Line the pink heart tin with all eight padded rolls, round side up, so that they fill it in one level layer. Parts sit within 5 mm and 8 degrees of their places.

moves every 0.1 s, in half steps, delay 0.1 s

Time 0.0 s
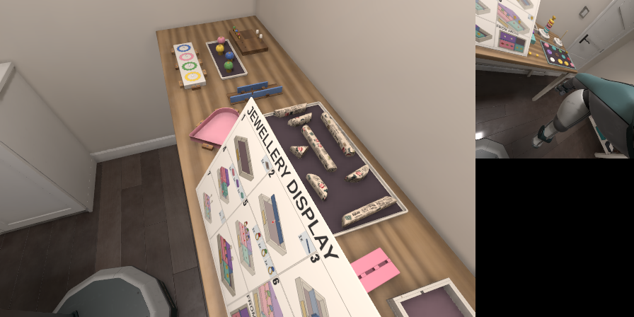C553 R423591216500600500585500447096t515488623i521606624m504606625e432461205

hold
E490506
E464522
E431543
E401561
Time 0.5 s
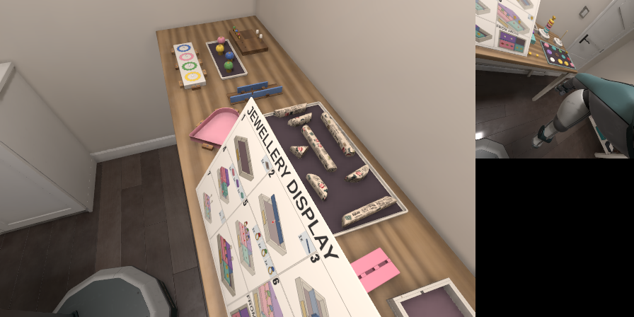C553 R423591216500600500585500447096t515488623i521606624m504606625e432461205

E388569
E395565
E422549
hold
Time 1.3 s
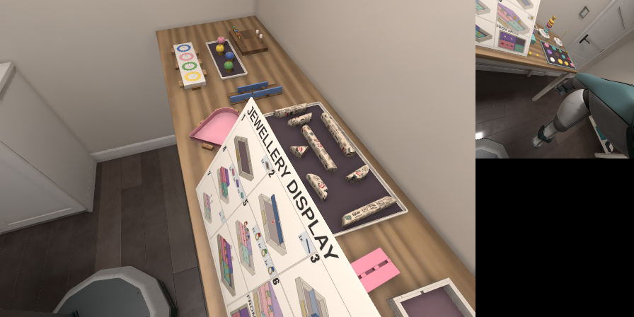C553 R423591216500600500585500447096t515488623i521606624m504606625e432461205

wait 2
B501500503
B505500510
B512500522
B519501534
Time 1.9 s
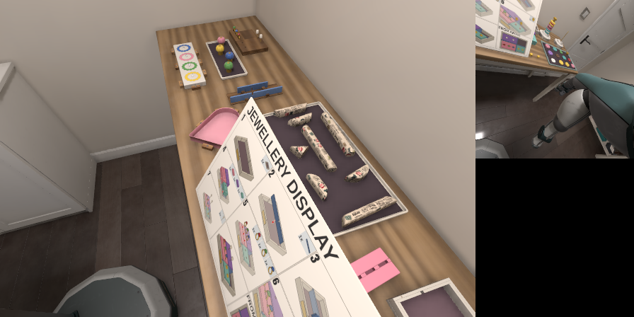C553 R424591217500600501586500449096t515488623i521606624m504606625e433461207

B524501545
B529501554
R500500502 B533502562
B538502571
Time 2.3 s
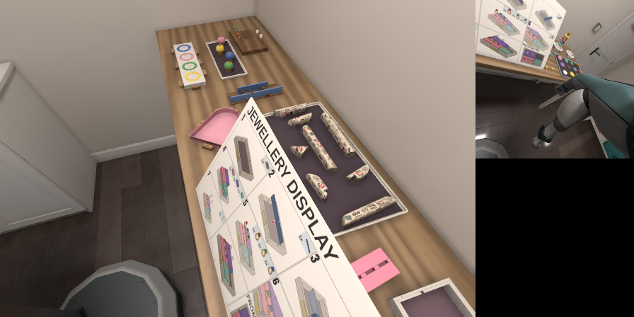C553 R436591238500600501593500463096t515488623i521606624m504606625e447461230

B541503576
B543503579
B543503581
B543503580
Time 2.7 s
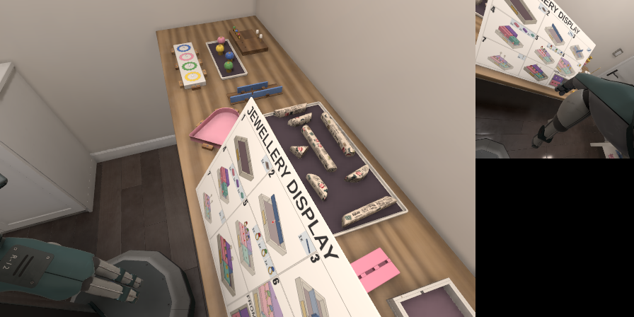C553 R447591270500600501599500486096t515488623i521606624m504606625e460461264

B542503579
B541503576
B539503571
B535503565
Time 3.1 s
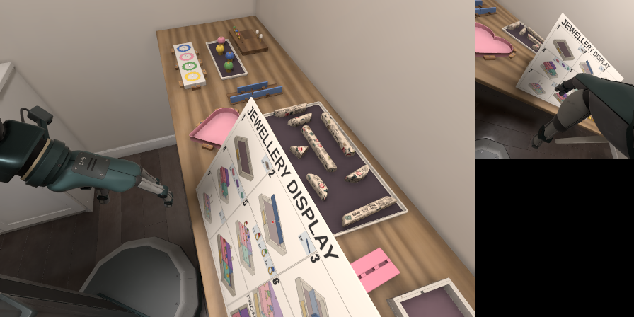C553 R451591303500600501600500508096t515488623i521606624m504606625e464461300

B530502556
B525502545
B520501535
B514501525
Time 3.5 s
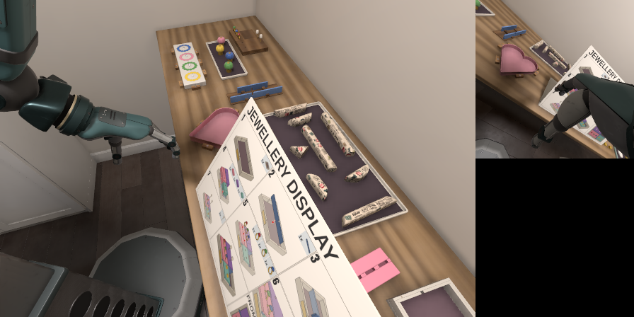C553 R449591322500600500598500521096t515488623i521606624m504606625e463461319

B507501514
R500500497 B505501504
B509501498
B519501494
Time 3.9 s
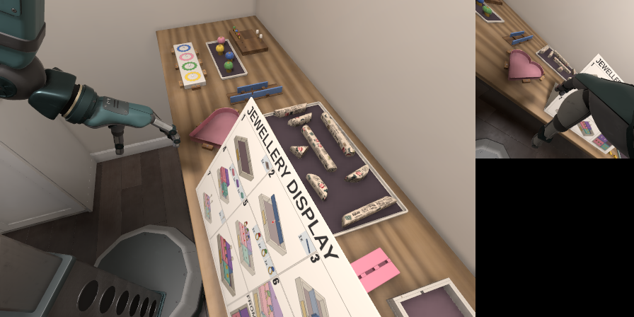C553 R448591327500600501597500524096t515488623i521606624m504606625e463461328

B531500490
R500500506 B541500484
B549500481
B556499479
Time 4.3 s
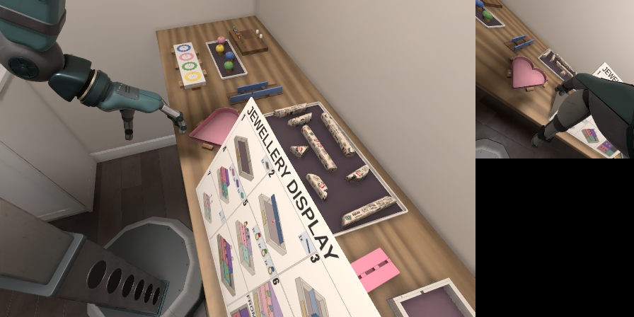C553 R452591342500600501598500522096t515488623i521606624m504606625e466461341

R501500498 B563499476
B568499476
B570498476
B570498475
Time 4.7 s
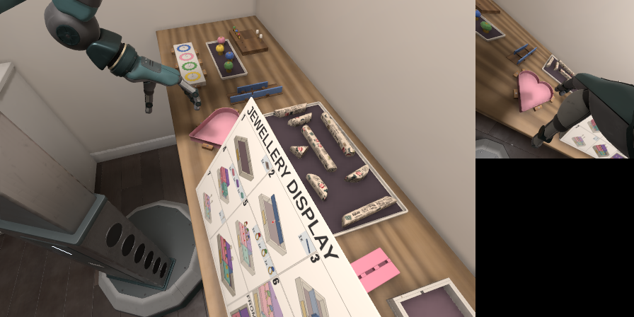C553 R459591364500600500599500515096t515488623i521606624m504606625e473461362

B570498477
B568498478
B564498479
B558498482
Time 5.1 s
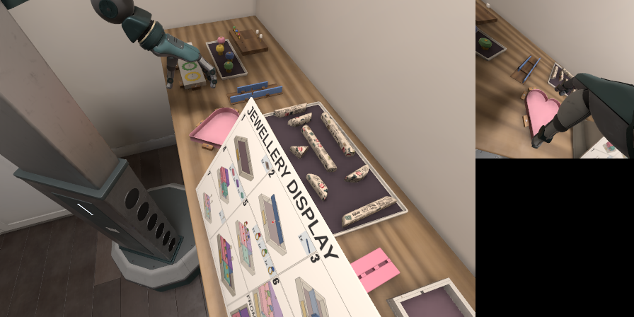C553 R468591387500600500600500509096t515488623i521606624m504606625e482460384

B551499485
B542499488
R498500499 B532499491
B522499493
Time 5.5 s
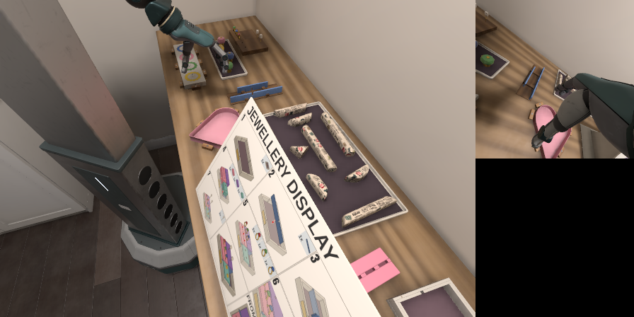C553 R474591402500600500600500505096t515488623i521606624m504606625e488461398

B512499497
hold
hold
hold
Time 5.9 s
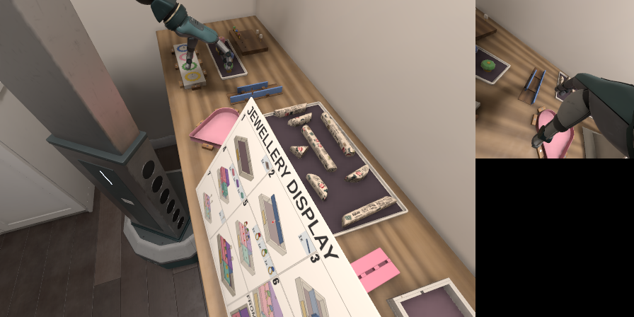C553 R475591404500600500600500504096t515488623i521606624m504606625e489461401

hold
R505500499500502500500t500501500i500499500m500499500 B500500500
R529502482503512502500t500512501i500488501m500488500
R559504463508526507500t500511501i500487501
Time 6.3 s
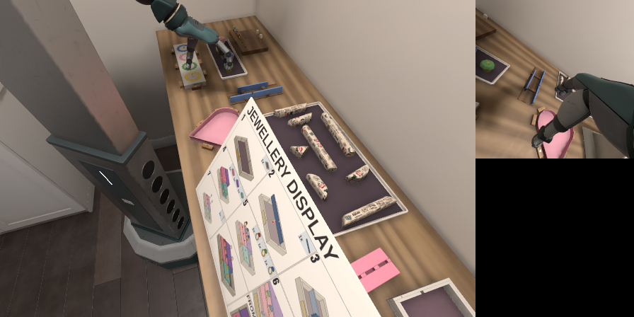C553 R476591404500600501600500503096t515489623i521604625m504606625e489460400

R587504445511536509500t500515501i500487501m500488500
R602504430514542511500t500512500i500488500m500488500
R609506423516546512500t500513500i500489500m500488500
R606506419516544512500t500513500i500490500m500488500
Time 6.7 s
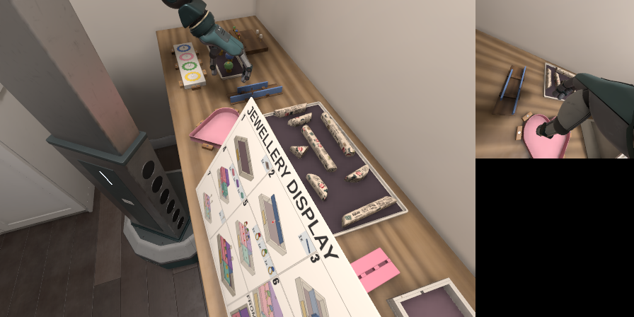C553 R497593390494599512596510472064t515507624i521585626m504587625e485451387

R604506415516544512500t500511500i500490500m500488500
R599508412516546512500t500504500i500498500m500499500
R593510406518548513500t501514498i500490499m500496499
R588510403518550513500t500499500i500498500m500499500
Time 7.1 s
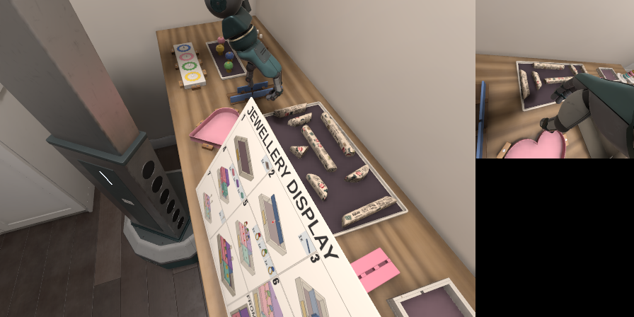C553 R518594374491596527580523445046t515518624i521577626m504580625e483451376

R574510407519550511500t501511498i500490498m500493499
R557510415517546510500t499497500i500501500m500497500
R539508430513536510500t500498500
R524506449508526507500t499495501
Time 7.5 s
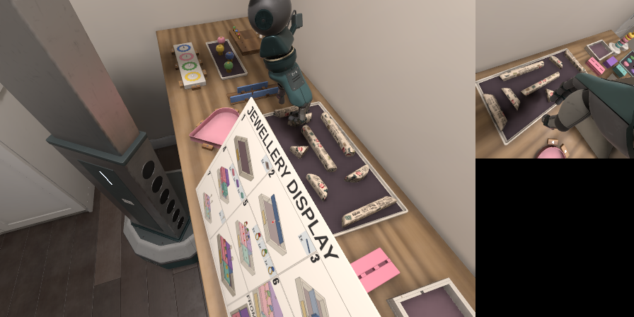C553 R532596357494591541556537426037t515522624i521573625m504575625e483457367

R509502473503514502500
R500500488502506501500
hold
hold
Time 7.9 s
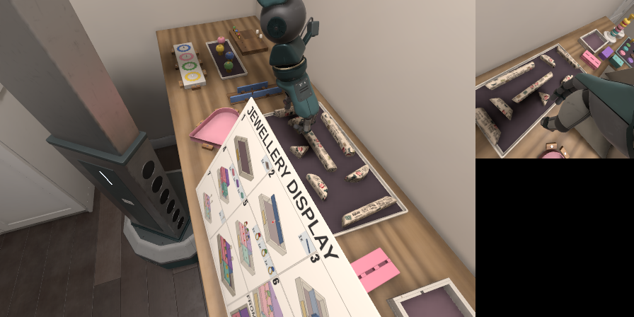C553 R533596354496590544550540423041t515519624i521574625m504575625e482459366

R510508503490482489500
R522516506478464478500
R529524510466452471500
R532528510459446466500
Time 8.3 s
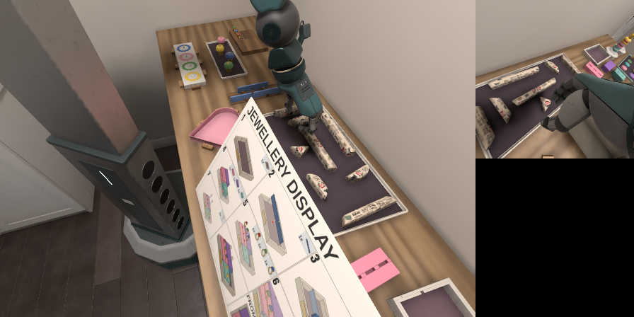C553 R537599354500595531570522432041t515519624i521574625m504575625e484462367

R533530511453444465500
R534532513448444467500
R534534513443448466500
R534536513441452467500
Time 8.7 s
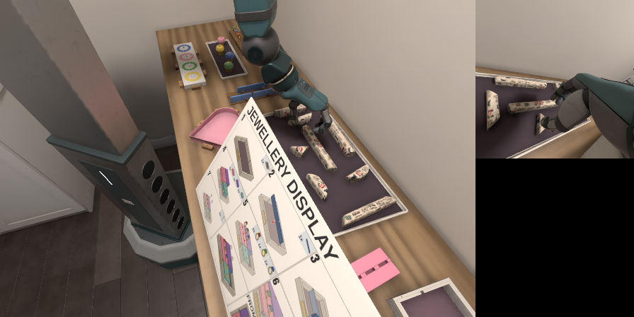C553 R545606355517599498592483465041t515519624i521574625m504575625e487474370

R531534511444460469500
R526532511449468472500
R518528509459478478500
R513522505471486485500
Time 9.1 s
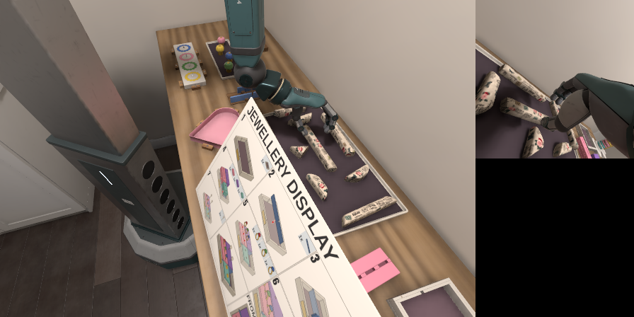C553 R551612356539587470591459498041t515519624i521574625m504575625e489490373

R507512504486492492500
R503504502495498497500
hold
hold
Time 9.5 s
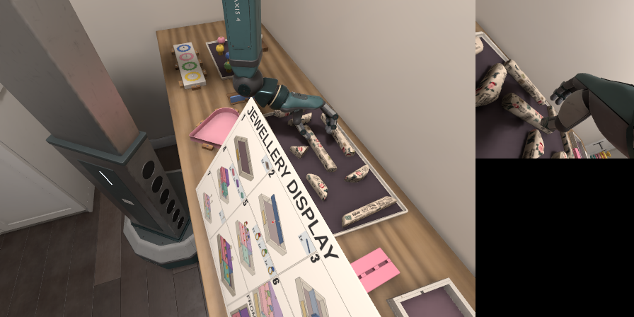C553 R552614356543583465589455504041t515519624i521574625m504575625e488494373

R476502490502504501500
R452504479502508501500
R444508473500508500500
R450512475500508500500
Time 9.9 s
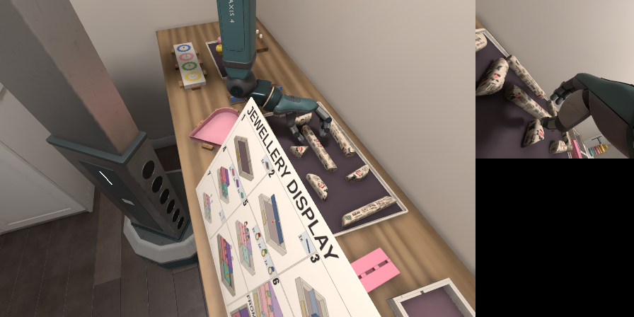C553 R546614353542584465590456500041t515519624i521574625m504575625e488494372

R465524481500506500500
R481532489
R493532496
R497526501
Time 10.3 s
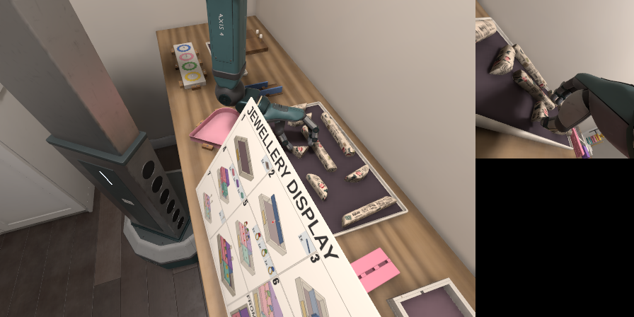C553 R540620350540584463590456498041t515519624i521574625m504575625e486499368

R502514508500498500500
R503506518500496500500
R507500523500494500500
R510500527500494500500
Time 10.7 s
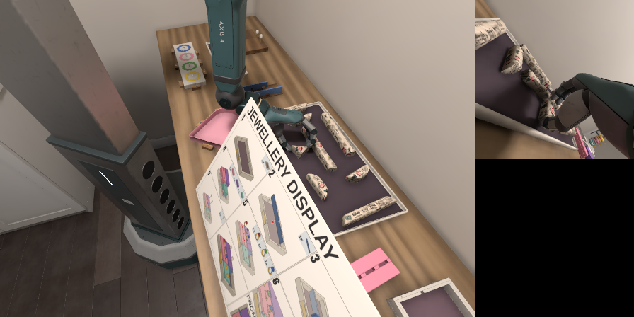C553 R540622353541584464590456500041t515519624i521574625m504575625e486501370

R513498524500494500500
R516498524500494500500
R522498522
R525500517500496500500
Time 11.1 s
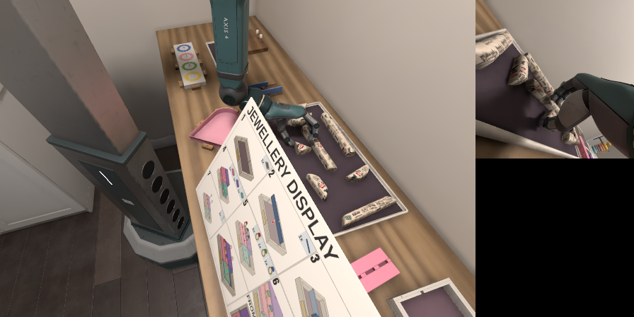C553 R544622358543584466590456503041t515519624i521574625m504575625e487501373

R525500513500496500500
R524498510
R514492508
R501484505
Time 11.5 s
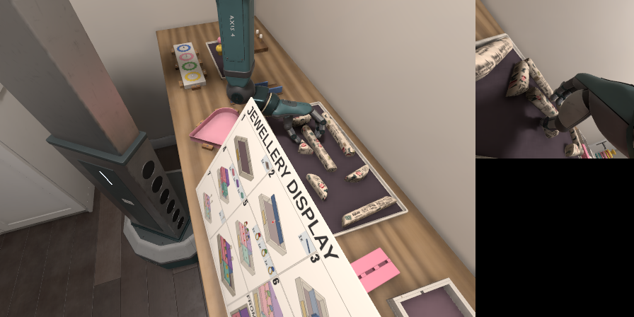C553 R548621360543584467590456505041t515519624i521574625m504575625e488501375

R493470503500500500500
R491460499499500502500
R494456483498500515500
R494462464496500530500
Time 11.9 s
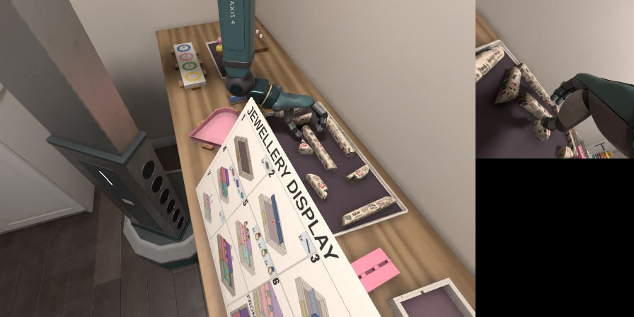C553 R547614359540585466591459505041t515519624i521574625m504575625e489492374

R493480449494500541500
R491498445495498544500
R494504452496498537500
R494504466500498528500
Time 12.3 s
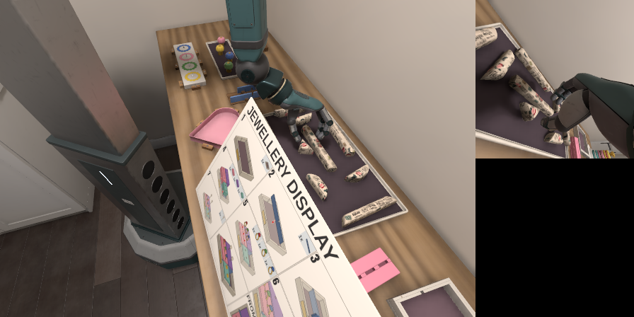C553 R545612349516592463599486508041t515519624i521574625m504575625e488481369

R495504481500498516500
hold
hold
hold
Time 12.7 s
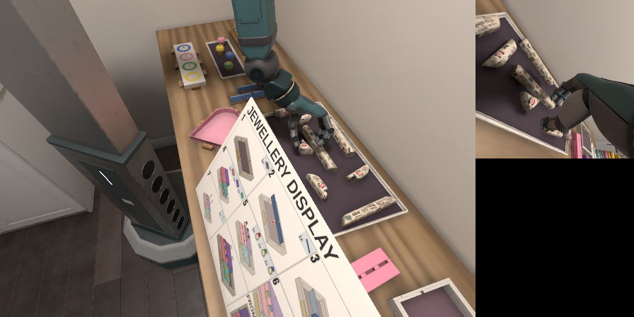C553 R544613346509593463599493509041t515519624i521574625m504575625e487480368

R500498500
Re498500499
Re499500502
Re497500501
Re497500501
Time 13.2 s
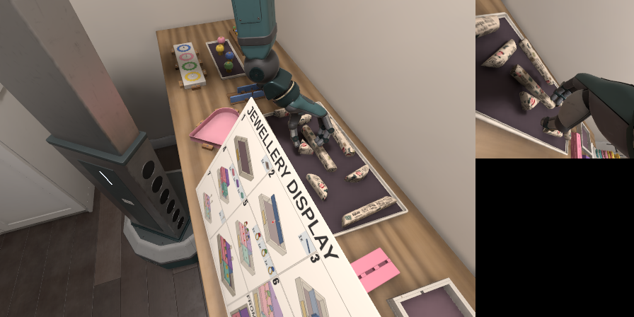C553 R544613346509592463599493508041t515519624i521574625m504575625e487480368

R500498500e496500500
Re495500501
Re495500501
Re495500501
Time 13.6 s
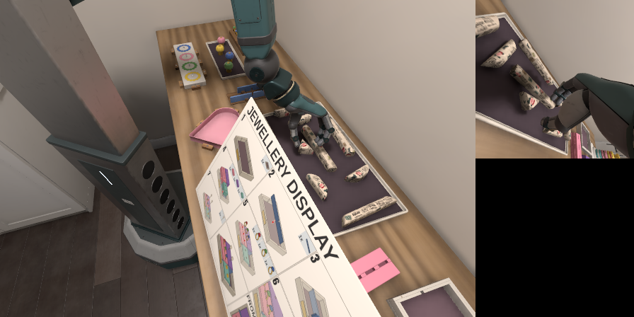C553 R544613346510592463599493508041t515519624i521574625m504575625e486480368

Re495502501
Re493504503
Re492504502
R500500500e491504504
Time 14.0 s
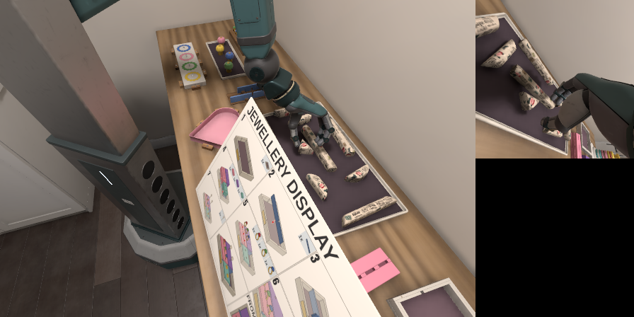C553 R544613346509593463599493509041t515519624i521574625m504575625e485481369

R500500500e492504502
Re495504501
R500502500
Re498502499
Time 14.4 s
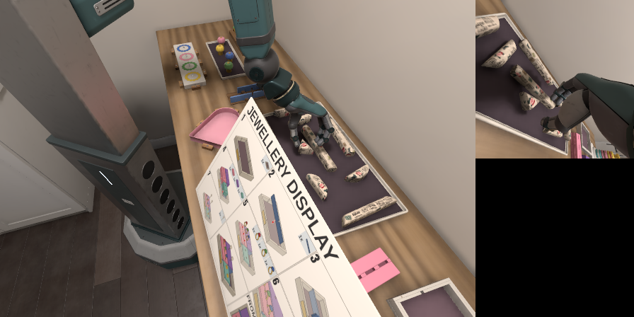C553 R544613346510592463599493509041t515519624i521574625m504575625e484481369

hold
R500500500
hold
hold
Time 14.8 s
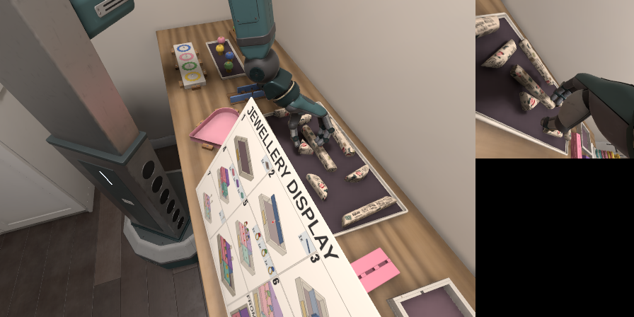C553 R544613346510593463599493509041t515519624i521574625m504575625e483481369

R505502531500494500500
R512502565499486502500
R519500597499480502500
R522500616499476502500
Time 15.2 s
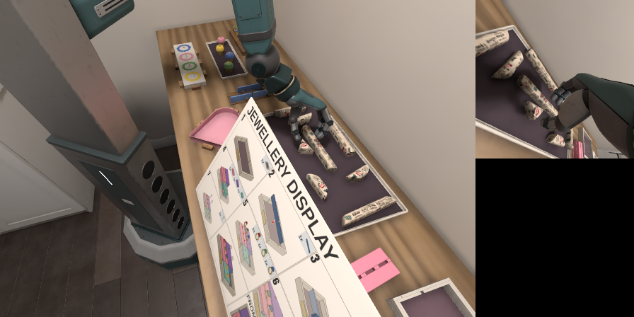C553 R546613358512592464598494517041t515519624i521574625m504575625e485481376

R522502623499474502500
R524502624499474502500
R523500625501474503500
R523500625501476503500
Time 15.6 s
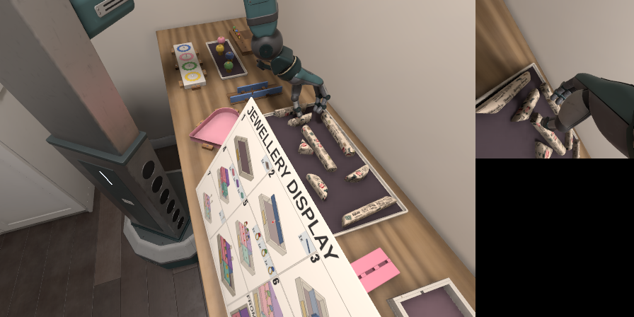C553 R551613383517592466594496535041t515519624i521574625m504575625e488481390

R521500613500478500500
R518502599500480500500
R514500578500484500500
R509500555500490500500
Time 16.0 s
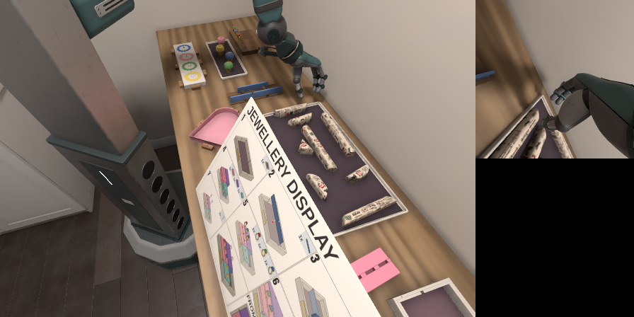C553 R555613403521592468588497548041t515519624i521574625m504575625e488482401

R505500531
hold
R501500503500500500500
hold
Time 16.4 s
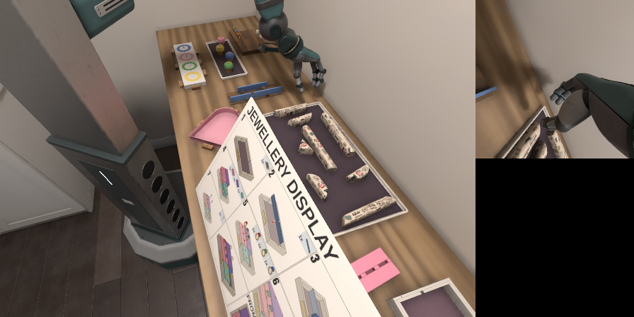C553 R556613407522592469586496550041t515519624i521574625m504575625e488483403

hold
B492500500
B478500500
R498498496 B463500500
B451500501
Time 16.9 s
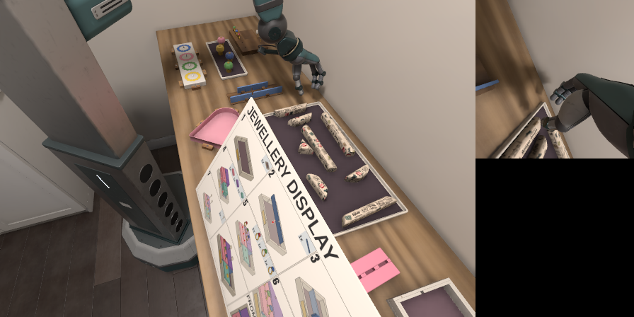C553 R553614400522592469586497550041t515519624i521574625m504575625e486483395

B442500501
B439500501
B441500501
B447500501
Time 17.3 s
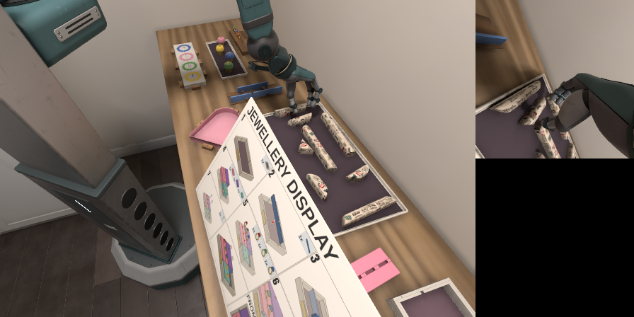C553 R546613379522592469586496550041t515519624i521574625m504575625e480482378

B456500500
B470500500
B485500500
hold
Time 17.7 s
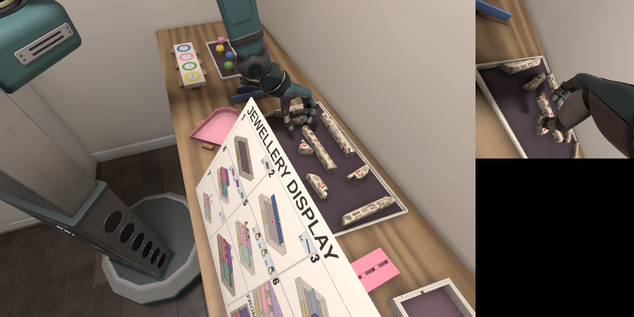C553 R541613363522593469586496550041t515519624i521574625m504575625e473482360

hold
hold
hold
hold
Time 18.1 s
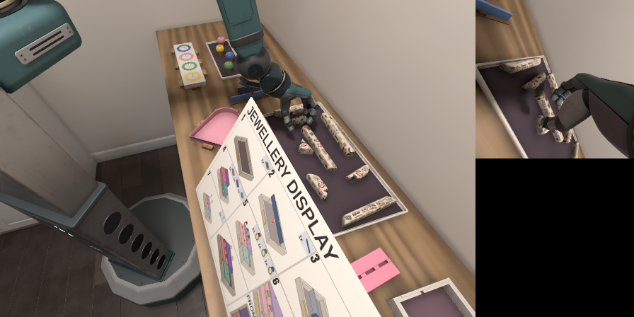C553 R541613364522592469586496550041t515519624i521574625m504575625e473482360

hold
R506500475499504502500
R512500449498508503500
R516500435498510503500
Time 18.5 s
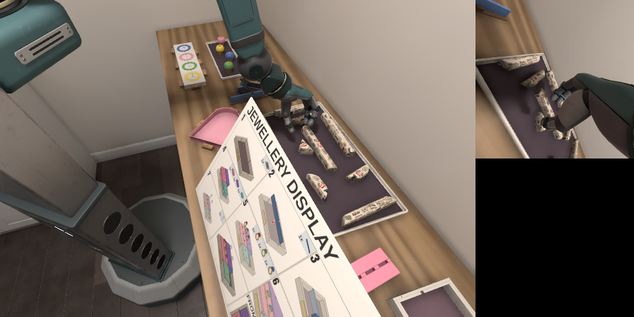C553 R542613359520592468588498548041t515519624i521574625m504575625e474483357

R517502433496510502500
R512502444496508502500
R509500459
R503500476
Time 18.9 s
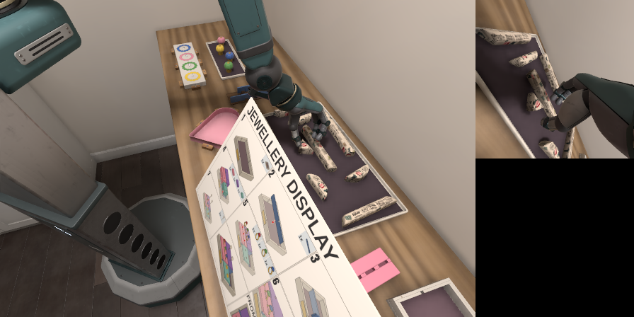C553 R545614348517592465590500543041t515519624i521574625m504575625e474484351

R501500491500502500500
hold
hold
R498510508500498500500
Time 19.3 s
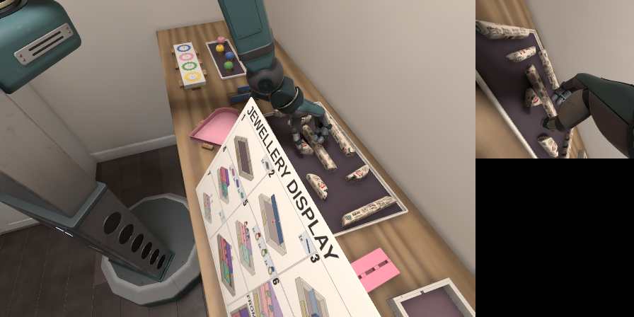C553 R545614347516592465590500543041t515519624i521574625m504575625e474484351

R493522515500496500500
R491532523500494500500
R492536525500494500500
R494534517
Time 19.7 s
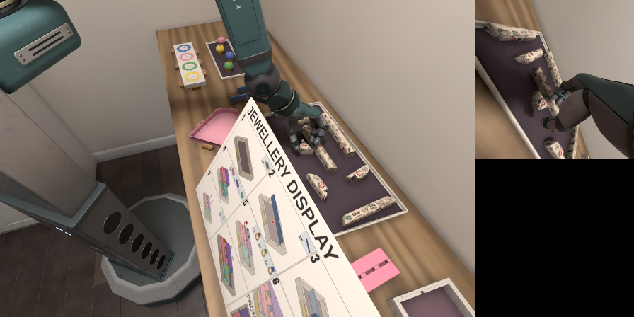C553 R543620350517592465589500545041t515519624i521574625m504575625e475489353

R497528505
R500522500
R500516500
R499510502m500501501
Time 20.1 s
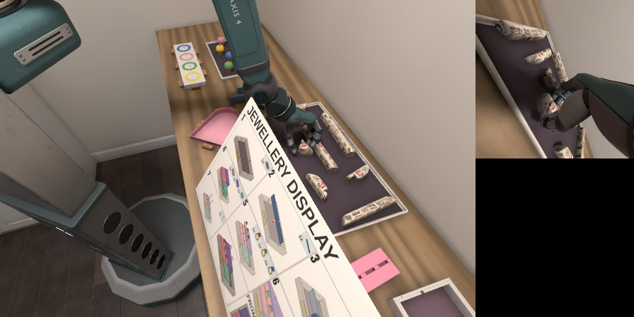C553 R543624351518592465589500546040t515519624i521574625m504573624e476493353

hold
Rm501503501
Rm501503501
Rt500505500i500495500m501497501
hold
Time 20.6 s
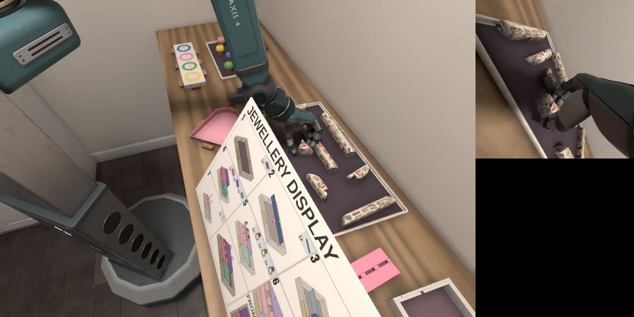C553 R543624351519592465589499546039t515519624i521574625m503573625e476493353

Rt500505500m501496501
Rt500504500i500495500m501495500
Rt500504500i500496500m501495500
Rt500504500i500495500m501495500
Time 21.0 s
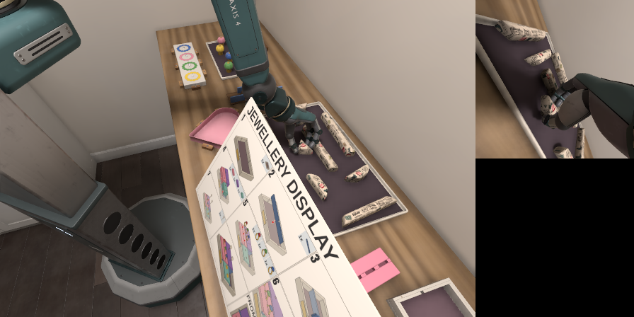C553 R543624352519592465589499546029t515524624i521569625m504568625e476493353

Rt500503500i500499500m500500499
Rt501507498i500498499m500499499
R499498497t501509498i500498499m500498499
R501490498t501509498i500496499m500496499
